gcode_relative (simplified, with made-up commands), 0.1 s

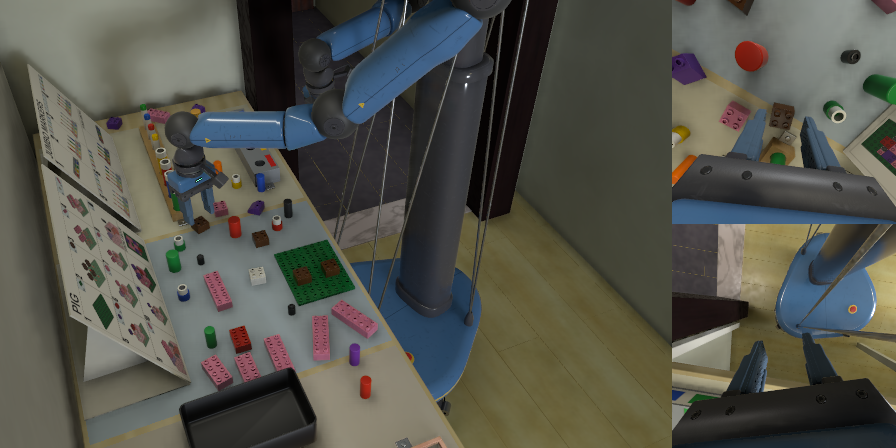R 75 -217 88, -19 -1 -98, -9 100 0, 46. L 486 -165 53, -1 1 -100, 99 12 -1, 45. Base. Camera 958 942 1056, -46 -59 -67, -79 61 0

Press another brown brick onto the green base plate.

T2 G91 G1 X-0.2 Y-1.8 Z-1.2 A0.0 B0.0 C-0.6 S45.1
